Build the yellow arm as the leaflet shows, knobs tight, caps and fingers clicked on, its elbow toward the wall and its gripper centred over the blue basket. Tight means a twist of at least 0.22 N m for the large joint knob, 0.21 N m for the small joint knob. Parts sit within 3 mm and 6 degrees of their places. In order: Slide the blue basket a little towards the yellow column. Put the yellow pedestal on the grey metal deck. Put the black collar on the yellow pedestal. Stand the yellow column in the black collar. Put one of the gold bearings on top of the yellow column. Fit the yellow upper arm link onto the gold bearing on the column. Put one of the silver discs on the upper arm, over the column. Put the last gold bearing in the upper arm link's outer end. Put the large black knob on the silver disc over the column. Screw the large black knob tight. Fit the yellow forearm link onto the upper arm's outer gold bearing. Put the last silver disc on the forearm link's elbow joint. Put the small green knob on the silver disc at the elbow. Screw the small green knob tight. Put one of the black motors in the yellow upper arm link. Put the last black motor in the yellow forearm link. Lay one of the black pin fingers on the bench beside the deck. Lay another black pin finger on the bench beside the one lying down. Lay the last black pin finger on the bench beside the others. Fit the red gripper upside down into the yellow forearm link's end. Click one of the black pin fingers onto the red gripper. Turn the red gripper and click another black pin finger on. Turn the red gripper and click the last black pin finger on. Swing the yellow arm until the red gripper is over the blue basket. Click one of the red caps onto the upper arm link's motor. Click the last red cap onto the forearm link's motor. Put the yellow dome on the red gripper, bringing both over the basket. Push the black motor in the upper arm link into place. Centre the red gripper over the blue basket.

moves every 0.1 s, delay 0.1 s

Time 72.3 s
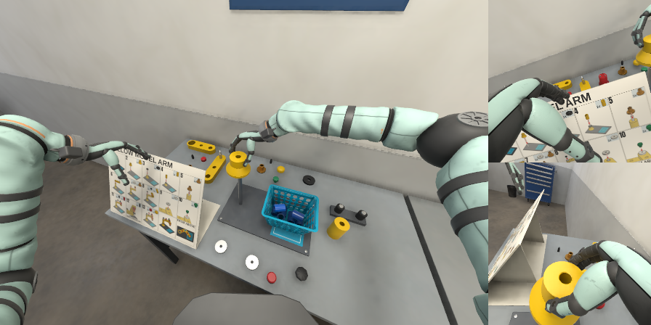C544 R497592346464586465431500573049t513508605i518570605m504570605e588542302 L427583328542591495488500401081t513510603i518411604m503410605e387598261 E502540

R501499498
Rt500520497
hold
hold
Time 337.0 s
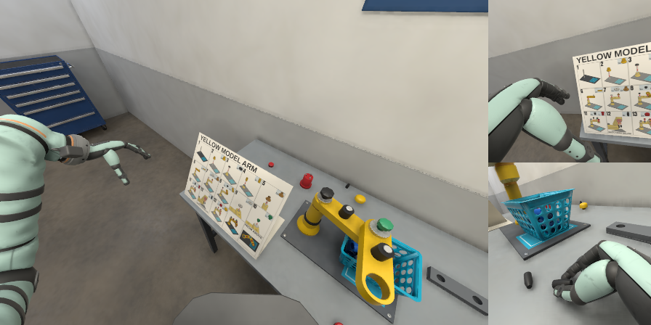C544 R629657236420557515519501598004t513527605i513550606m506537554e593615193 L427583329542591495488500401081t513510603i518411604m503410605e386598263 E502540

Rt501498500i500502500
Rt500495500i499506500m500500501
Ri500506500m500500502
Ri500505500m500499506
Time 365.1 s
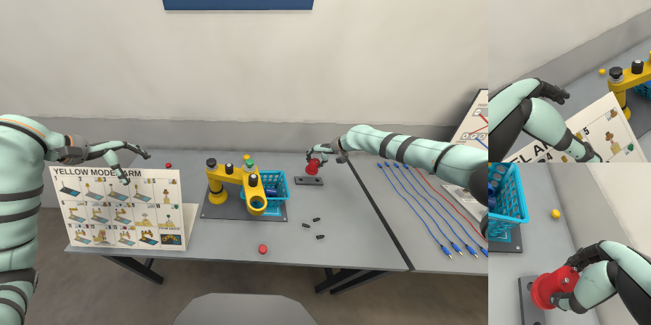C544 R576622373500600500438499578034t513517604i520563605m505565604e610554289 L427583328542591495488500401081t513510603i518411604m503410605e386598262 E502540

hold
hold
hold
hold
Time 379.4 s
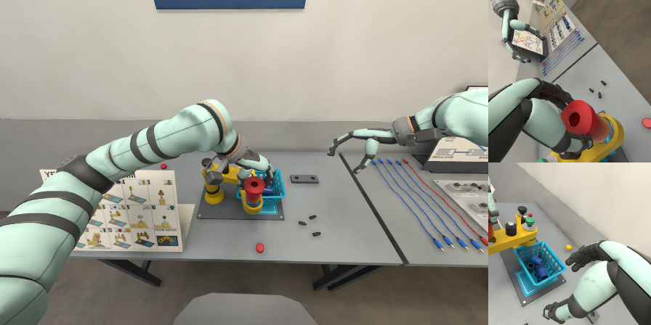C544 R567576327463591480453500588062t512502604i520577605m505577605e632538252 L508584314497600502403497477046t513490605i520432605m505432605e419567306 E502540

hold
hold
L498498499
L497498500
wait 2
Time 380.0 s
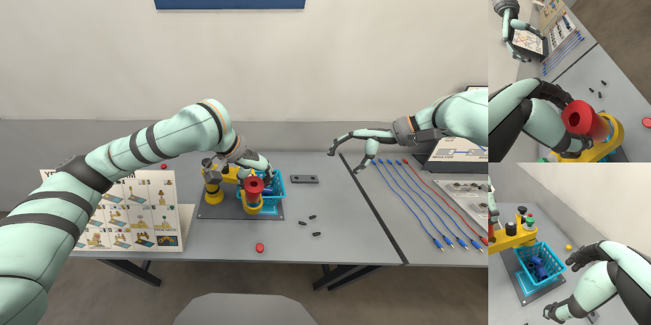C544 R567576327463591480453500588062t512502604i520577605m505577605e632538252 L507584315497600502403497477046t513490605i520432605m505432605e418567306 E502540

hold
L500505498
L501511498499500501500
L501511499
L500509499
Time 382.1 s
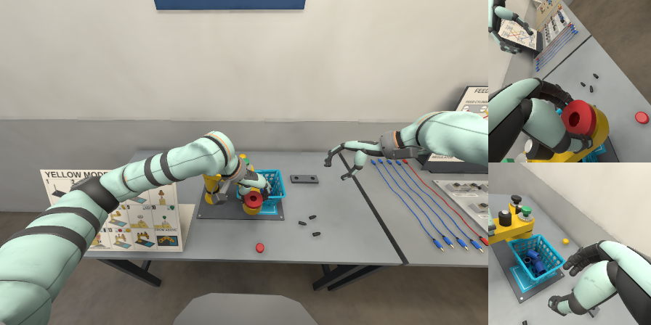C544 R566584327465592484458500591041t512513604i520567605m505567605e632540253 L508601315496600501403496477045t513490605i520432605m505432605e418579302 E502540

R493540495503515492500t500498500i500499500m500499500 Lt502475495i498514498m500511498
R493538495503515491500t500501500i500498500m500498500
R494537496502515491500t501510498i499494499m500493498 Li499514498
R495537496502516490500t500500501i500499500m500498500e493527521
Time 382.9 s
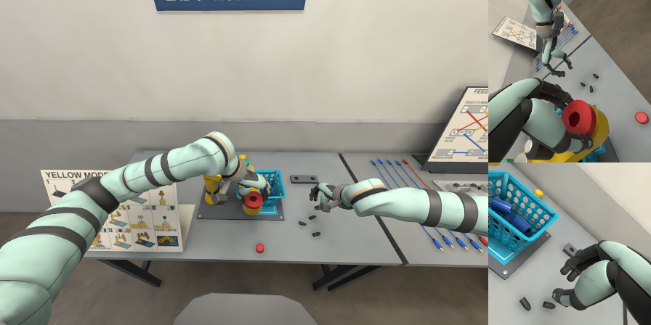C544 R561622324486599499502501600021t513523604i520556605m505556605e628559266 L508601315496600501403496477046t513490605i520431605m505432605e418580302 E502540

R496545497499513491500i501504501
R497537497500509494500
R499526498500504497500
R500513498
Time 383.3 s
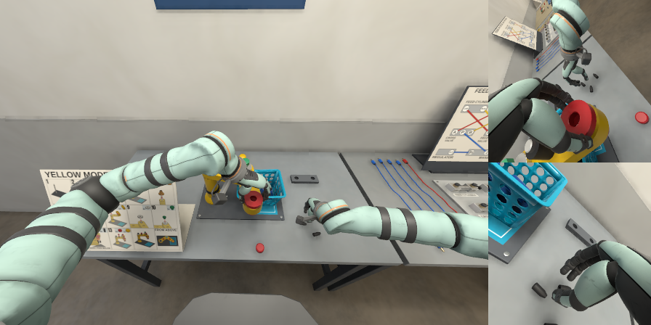C544 R560643323499600500524500597023t513522604i520557606m505558605e621576272 L508601315496600501403496477046t513490605i520431605m505432605e418579302 E502540

R500504498 L499499499
hold
hold
R499498500 L499499499
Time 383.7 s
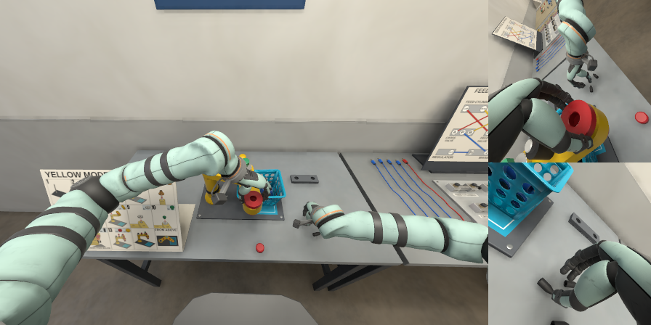C544 R560647322500600500525500597023t513522604i520557606m505558605e620578272 L508601315496600501403496477046t513490605i520431605m505432605e418579302 E502540

hold
R500498500
R500498500
hold
R499498500
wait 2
R499507499500501499500
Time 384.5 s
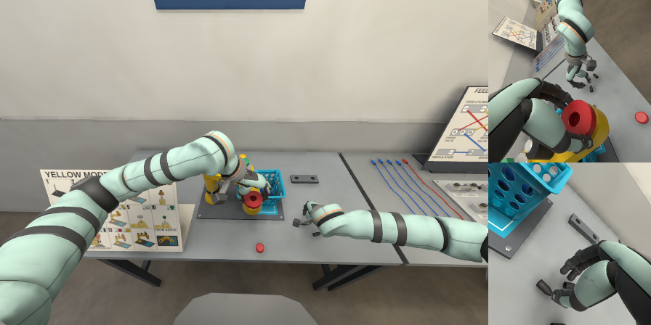C544 R560646323500600500525500597023t513522604i520557606m505558605e620578272 L508601315496600501403496477046t513490605i520431605m505432605e418579302 E502540

R499515500500502499500
R499517501501502500500
R499516500501502500500m500499500
R499514499e495507501
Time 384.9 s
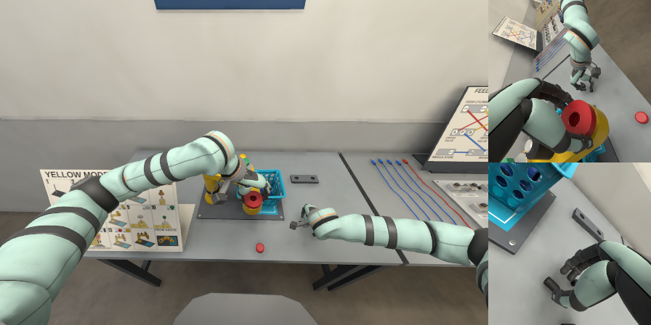C544 R560653323500600500527500596023t513521604i520557606m505558605e618582272 L508601315496600501403496477046t513490605i520431605m505432605e418579302 E502540

R499511499
R500506499
hold
hold
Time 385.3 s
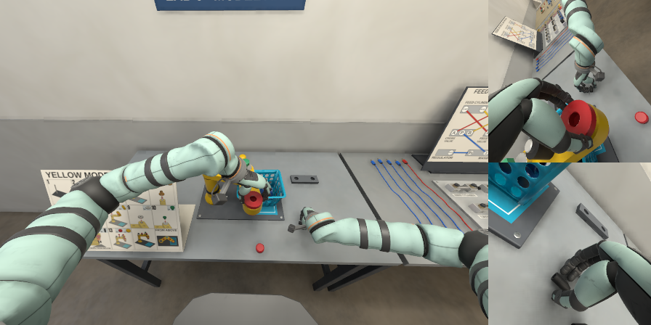C544 R560658324501600501528499596023t513521604i520557605m505557605e616585272 L508601315496600501403496477046t513490605i520431605m505432605e418579302 E502540

Rt500502501i500497500m500497500
Rt500504500i500494500m500495500
Rm500495500
Rt500505500i500494500m500495500
Rt500505500i500494500m500495500
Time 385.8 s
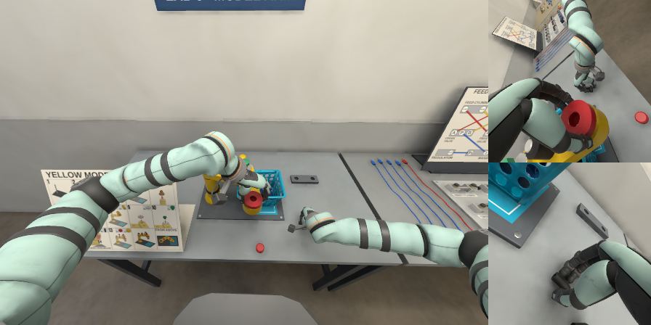C544 R560657324501600500528499596017t513523605i520553606m505553605e617585273 L508601315496600501403496477046t513490605i520431605m505432605e418579302 E502540

Rt500505500i500494500m500495500
Rt500506500i500493500m500495500
Rt500501500m500494500
Rt500507498i499496498m500498498
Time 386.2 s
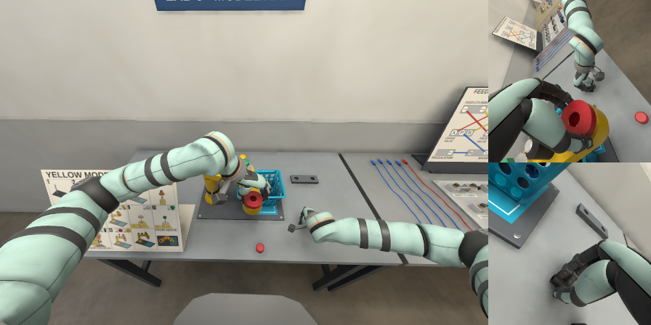C544 R560657324501600501528499596009t513526605i521547607m505547606e617585273 L508601315496600501403496477046t513490605i520431605m505432605e418579302 E502540

Rt501512496i498495497m500496497
R499500498t502517494i498494496m500495496
R500493499t502516495
R500485500i498492497m499494497
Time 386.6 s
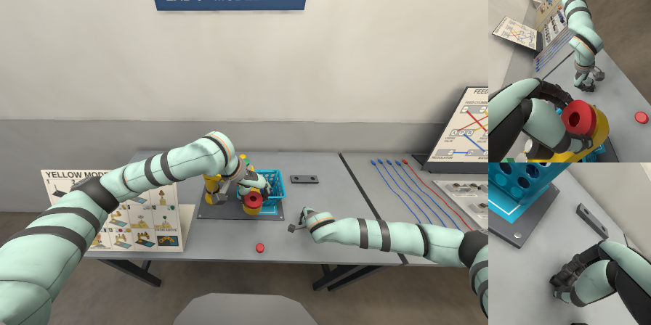C544 R560657324501600500528499596007t512527605i520546606m505547605e617585273 L508601315496600501403496477046t513490605i520431605m505432605e418579302 E502540

R499481500m499493497
R499483499
R499489499
hold
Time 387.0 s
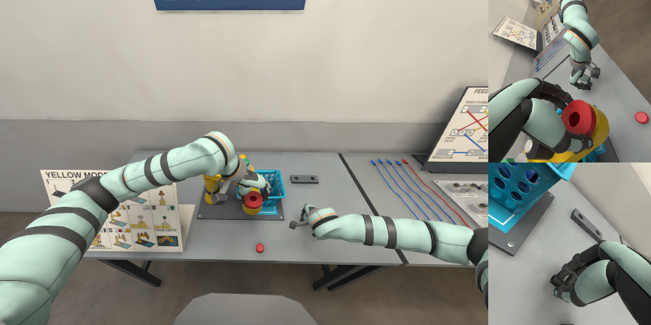C544 R560652324501600500528499596007t512527605i520546606m505547605e618582272 L508601315496600501403496477046t513490605i520431605m505432605e418579302 E502540

hold
Lt501474494
hold
hold
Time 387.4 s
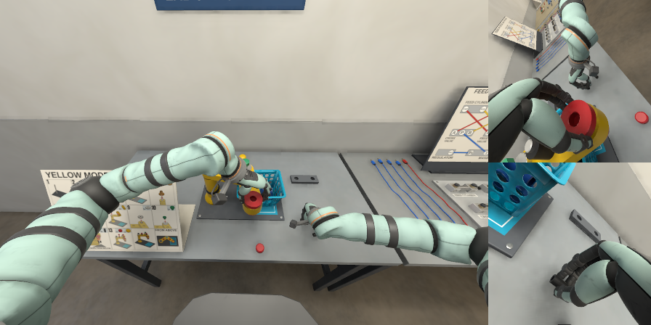C544 R560650324501600500528499596007t512527605i520546606m505547605e618582272 L508601315496600501403496477046t513490605i520431605m505432605e418579302 E502540

R500499498
hold
hold
hold
R492493498501500504500 L499499499500497500500
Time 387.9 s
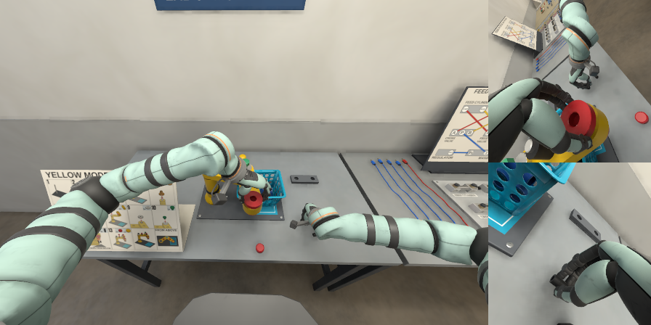C544 R560650323501600500528499596007t512527605i520546606m505547605e618582272 L508601315496600501403496477046t512490604i520431605m505432605e418579302 E502540

R485487496502500508500 L499499499500493500500
R485486496503500512500 L499499499500493500500
R486487496504500516500e509494492 L499499499500494500500
R487488496504500518500 L499499499500496500500
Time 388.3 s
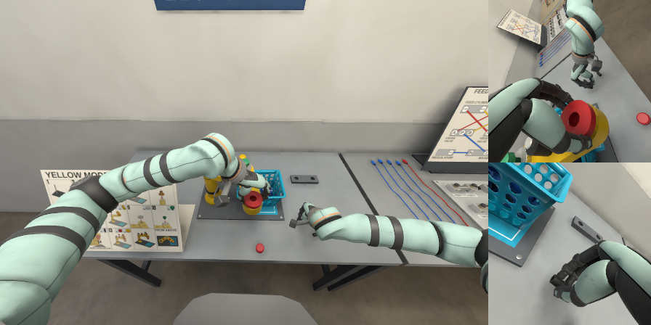C544 R555647322489599503528500596007t512527605i520546606m505547605e619581271 L508601315496600501405496470046t512490604i520431605m506432605e418579302 E502540

R488489497505500518500
R488490497505500518500
R489491496504500518500
R490491497504500518500
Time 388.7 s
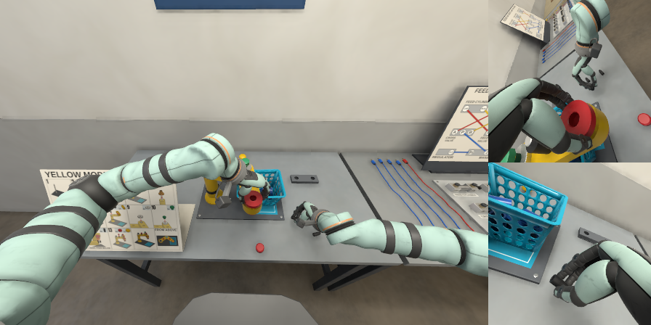C544 R549642321463592510528501596007t512527605i520546606m505547605e623580265 L508601315496600500406496466046t512490604i520431605m506432605e417578302 E502540

R489492497505500518500
R490493496505500518500
R490492496505500518500e503508484
R490492496505500518500
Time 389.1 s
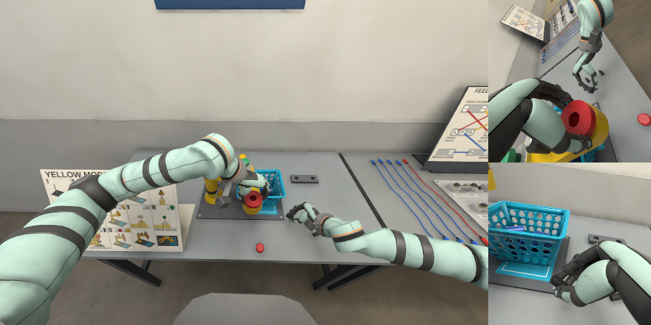C544 R544638320439578515527502596007t512527605i520546606m505547605e626582258 L508601315496600500406496466046t512490604i520431605m506432605e417578302 E502540

R490493496505500518500
R490493495504501518500 Lt503474494i498515498
R489492495504501518500
R489493494505501517500
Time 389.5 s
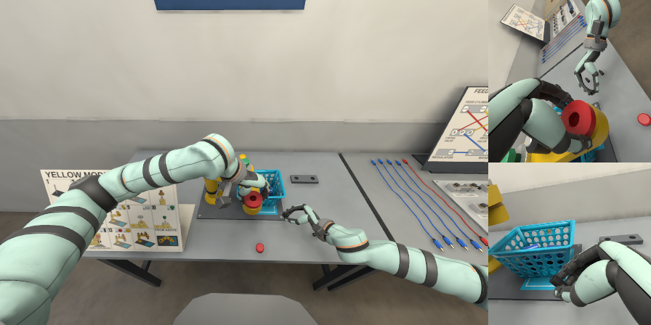C544 R539635319423560520527503596007t512527605i520546606m505547605e626589249 L508601315496600500406496466046t512490604i520431605m506432605e417579302 E502540

R489493494505501518500e485535467
R489493494505501518500e480536465
R489492494505501518500e476535466
R487492494505501518500
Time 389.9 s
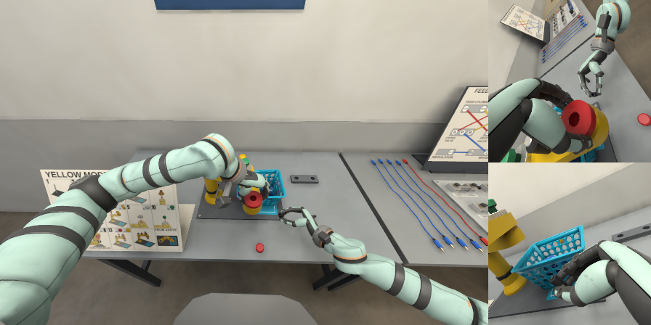C544 R534632317410536523527504596007t512527605i520546606m505547605e620602236 L508601315496600500406496466046t513490604i519431605m505432605e417578302 E502540

R486492493505501518500
R484491492504501517500
R482491492504501516500
R475493496503501511500
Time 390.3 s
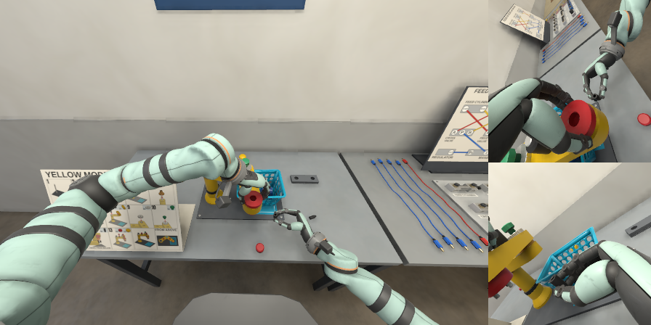C544 R528627314404506526526505596007t512527605i520546606m505547605e607616223 L508601315496600500406496466046t513490604i519431605m505432605e417579302 E502540

R469496500
R470497503500500501500
R476497504
R486498502 L500499499
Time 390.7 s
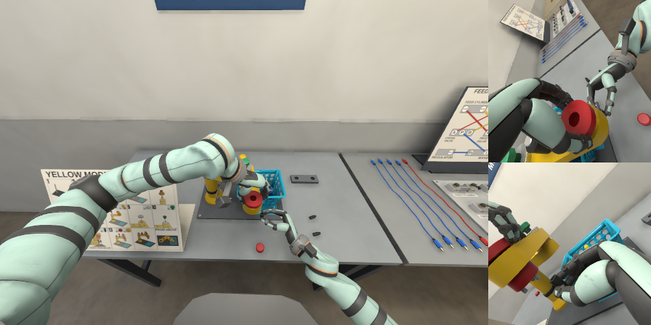C544 R516625314404496527527505596007t512527605i520546606m505547605e595624222 L508601315496600500406496466046t513490604i519431605m505432605e418579303 E502540

R495498500
hold
hold
hold
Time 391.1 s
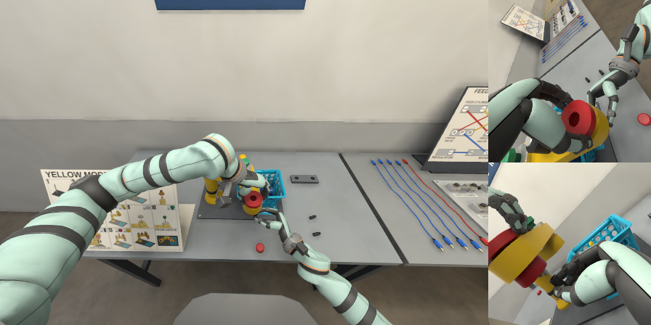C544 R512625315404496527527505596007t512527605i520546606m505547605e592625223 L508601315496600500406496466046t513490604i519431605m505432605e418579302 E502540

hold
L500500499
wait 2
R500498500500500501500
R499496500499500502500
R499495500498499503500
R499494500
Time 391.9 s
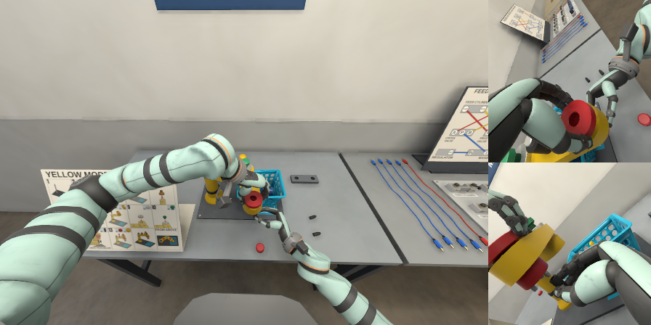C544 R512624315404494527526507596007t512527605i520546606m505547605e592625224 L508601315496600501406497466046t513490604i519431605m505432605e418579303 E502540

R499494499499500501500
R500494499
R500495499
hold
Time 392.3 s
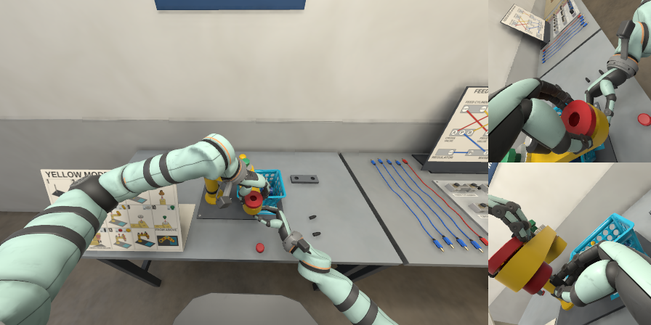C544 R512622315404493526526509596007t512527605i520546606m505547605e594624225 L508601315496600501406497466046t513490604i519431605m505432605e418579302 E502540

R500498499
Rt503516495
Rt503518494i498491497m500492497
R500496499t503521492i497490496m500491496
R499493499t503522492i497489496m499490495
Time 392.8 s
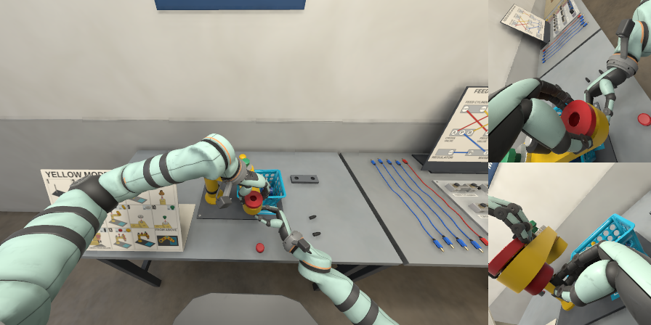C544 R512621315404493526526509596007t513527605i521546606m506547606e594624225 L508601315496600501406497466046t513490604i519431605m505432605e418579302 E502540

R499492499
R500491499
R500491499
R499491499 L500501498t501473494
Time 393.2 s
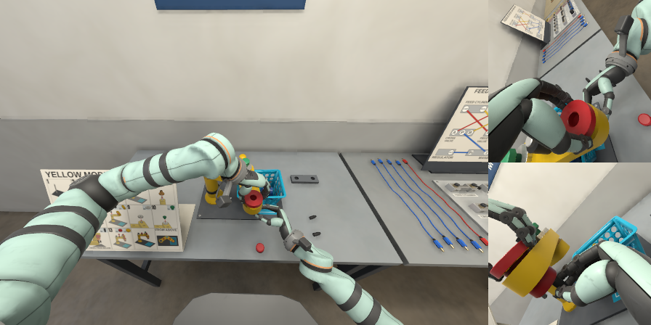C544 R512619315404493527526509596006t511528604i520546606m505547606e595623226 L508601315496600501406497466046t513490604i519432605m505432605e418578302 E502540

R498495499 L500502498
R498500499t507521492
R499503499
R499504499
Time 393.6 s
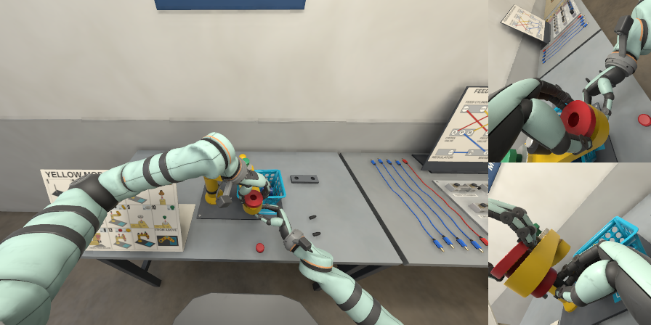C544 R512619315404493526526509596006t511528605i520546606m504547606e595623226 L508600315496600500406496466046t512490604i519432605m505432605e418578303 E502540

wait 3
Rt503511497i499494498m500495498
Rt499500500i500499500m500499500
Rt500499500i500501500m500501500
Rt500499500i499502500m500502500
Rt500499500i500502500m500502500
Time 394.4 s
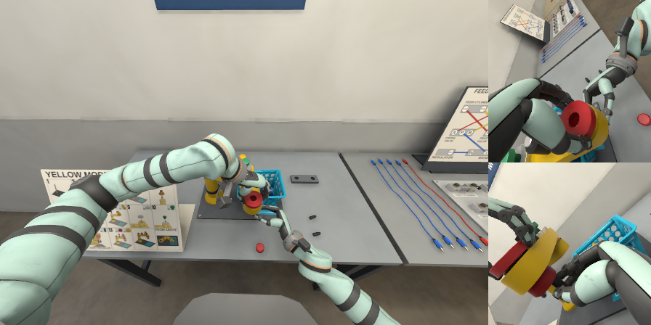C544 R512620315404493526526509596009t512525605i521547606m505547606e594624225 L508601315496600500406496466046t512490604i519432605m505432605e418579303 E502540

Rt500498500i500503500m500503500
Rt501494499i500508499m500507499
Rt501496499i500507499m500506499
Rt501499500
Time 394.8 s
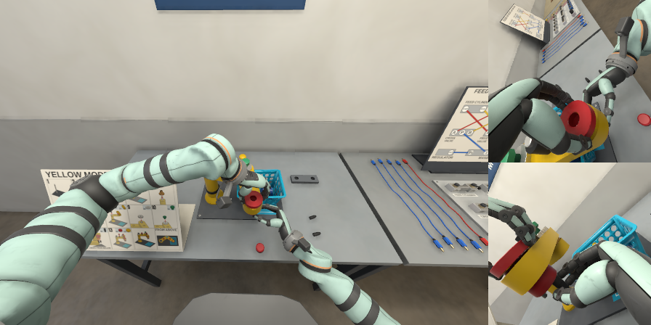C544 R512620315404493526526509596016t512523605i520551606m505552606e594624225 L508601315496600501406496466046t512490604i519432605m505432605e418579303 E502540

Rt500502500i500501500m501501500 Lt503473494i499514498
hold
Rt500502500
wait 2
R506498498 Lt502486498i499507499m500506499
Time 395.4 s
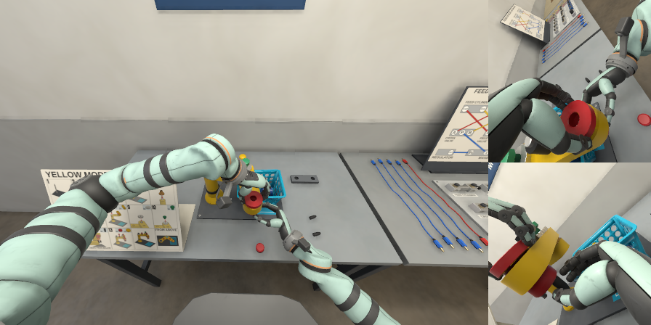C544 R512620315404493526526509596019t512523604i520555605m506555605e594624225 L508601315496600501406497466046t512490604i520432605m505432605e418579303 E502540

R517498495 L500500499500500499500t499500500i500501500m500501500
R524499493 Lt500501500i500499500m500499500
R523499492 L500499498500500499500t500501500i500498500m500498500
R522498491500499498500t500497500i500502500m500502500 L499499498500500498500t500501500i500497500m500497500
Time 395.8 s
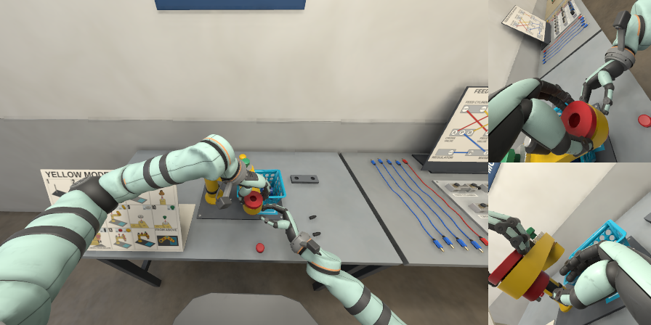C544 R518620314404493526526509596019t512524604i520555605m506555605e599621222 L508601315497600501406498466049t512493604i520431605m505432605e418579302 E502540

R521497490500498495500 Lt500501500i500497500m500496500
R520499489499497491500i500502500m500502500 L500495499500500499500t500508500i500492500m500491500
R520502488498495487500 L500487499i500492500m500488500
R519504489497494485500 L500485499500493500500t501505500i500495500m500494500
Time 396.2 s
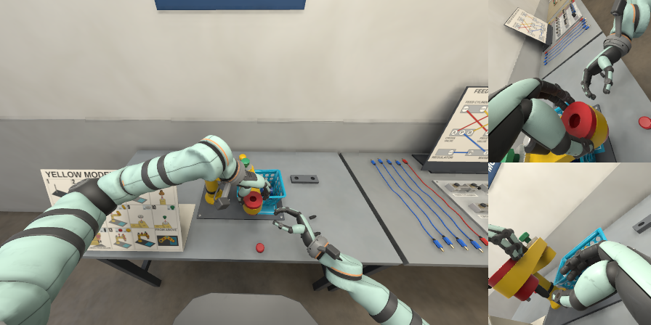C544 R527620310403499524524508597023t512521604i520557605m506557605e610613220 L508601315499600500406499466054t512494604i520428605m505428605e417580302 E502540

R517505490498494484500 L500492499500479500500m500499500
R515505490498493484500 L499497499500469500500e506489506
R514505491498493484500 L499498499500467500500
R513505492499494483500 L499499499500467500500m500501500
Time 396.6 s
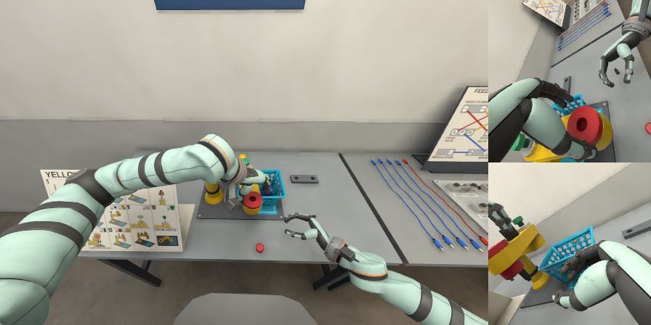C544 R535623305404522516517507598024t512521604i520557605m506558605e625596226 L508597315499600500415500447067t513501604i520421605m505420605e418574304 E502540

R513505492499494483500 L499499499500467500500
R513505493499494483500 L499500499500475500500t500499500e516485508
R512505495499493483500 L499504498500488500500
R512505496500493483500 L499508498
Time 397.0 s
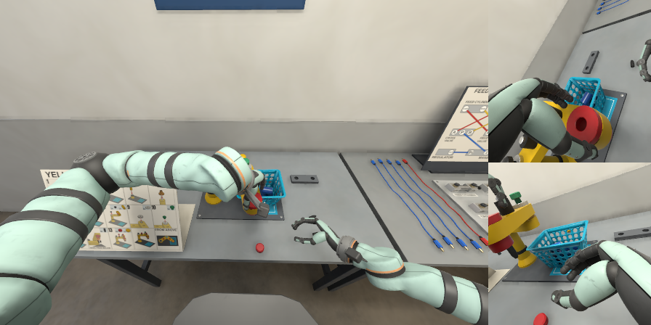C544 R542628301413549505509505599024t512521604i520557605m506558605e633580234 L508597315499600500453499412067t513501604i520421605m505421605e424566308 E502540

R512505498500494483500 L499508499
R512505500500494483500 L499506499t500494500i500505500m500506500
R512505501501494483500 Lt500488500i500511500m500511500
R512505503501494483500 Lt500487500i500512500m500512500
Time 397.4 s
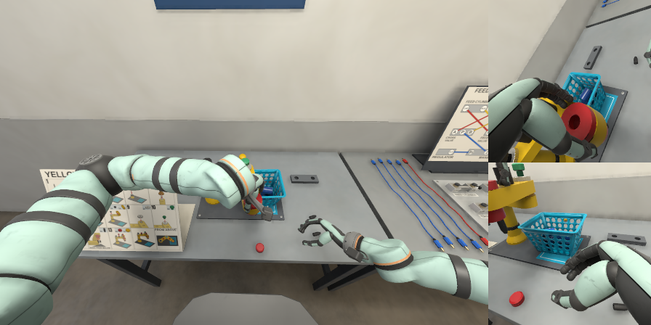C544 R548631300426567499502504600024t512521604i520557605m506558605e635566243 L508601315499600500456499410065t513500604i520422605m505422605e425569308 E502540

R512506504501494483500e497482519 Lt500497500i500501500m500501500
R512506506502494483500e496484519 Lt500488499i500502500m500503499
R511505507502494483500 Lt501475496i499509499m500509498
R511505508502495483500 Lt502467492i499516498m500516497
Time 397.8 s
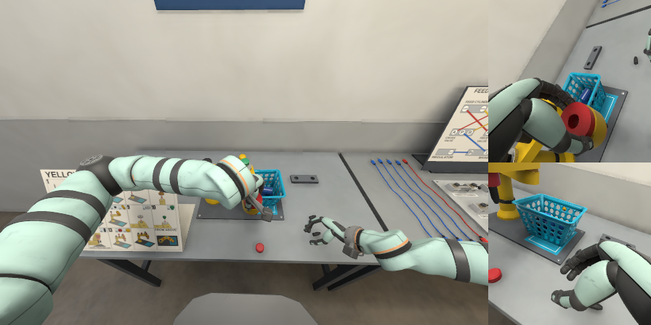C544 R555635303448585494493502600024t512521604i520557605m506558605e634558251 L508601315499600500455500410048t513491604i520430606m505429605e425569308 E502540

R511506508502495483500
R512507509503495483500 Lt502466489i498519496m500520495
R512508510504495483500
R513509510504495483500 Li498518497
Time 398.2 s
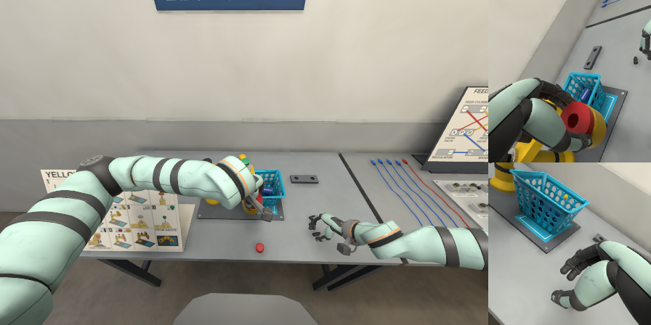C544 R561638306469595494486502599024t512521604i520557605m506558605e632556257 L508601315499600500455500410045t513488605i521431605m505430605e425569308 E502540

R515510510504495484500 Lt502467490i498516497m499518496
R515511510503495486500 Lt502469492i498515498m499516497
R514511510502497491500 Lt502472493i499513498m500514497
R510508507502499495500 Lt502475495i499512499m500512498
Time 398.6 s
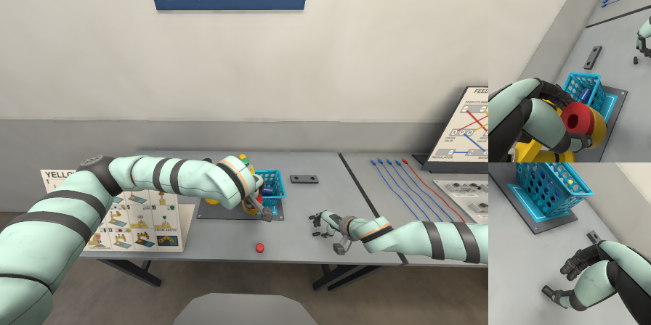C544 R569644312496600498478501597024t512521604i520557605m506558605e630558261 L508601315499600500455500410045t513489604i520432605m505431605e425569308 E502540

R504503502 Lt501477495i499511499m500511498
Lt501479496i499510499
hold
Lt501477496i499511499m500512498
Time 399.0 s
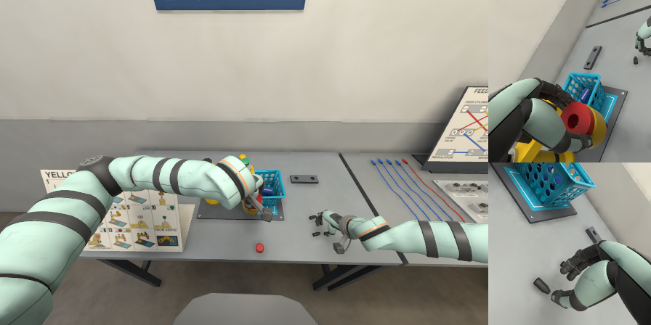C544 R572647314500600500477500597024t512521604i520557605m506558605e630559261 L508601315499600500455500410045t513489604i520432605m505431605e425569308 E502540

R497502499 Lt501474494i498512498m500513497
R494509499500501500500 Lt502472493i498513498m500514497
R494515499 Lt502471493
R497517499 Lt502470492i499514498m500515497
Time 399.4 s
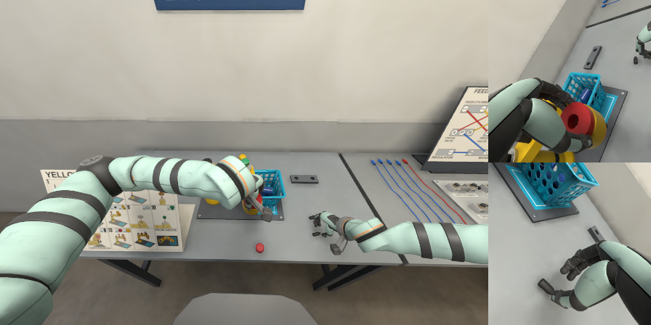C544 R571649314500600500477500597024t512521604i520557605m506558605e629561262 L508601315499600500455500410045t513489604i520432605m505431605e425569308 E502540

R499516499t500501500
R499514499e496509505
R499509499500500500500e497506504
Lt502472493i498513498
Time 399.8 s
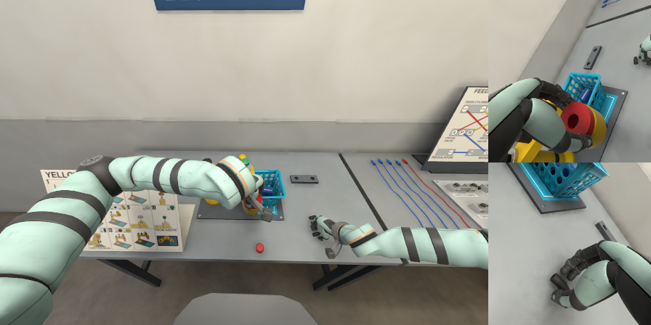C544 R571657314500600500478500597024t512521604i520557605m506558605e628567264 L508601315499600500455500410045t513489604i521432605m505431605e425569308 E502540

Rt501503500i500497500m500497500 Lt501473493m500514497
R499501499t501505500i500495500m500495500 Lt501474494i498512498
Ri500495500 Lt501475495m500513498
Rt501506500i500494500m500495500
